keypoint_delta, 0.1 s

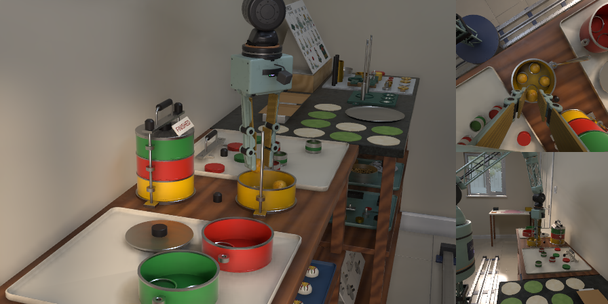R 80 472 1391, 0 100 0, -84 0 -54, 33. Camera 573, 0 31 95, 100 -2 0

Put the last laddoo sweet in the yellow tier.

R499525500496500497504500502
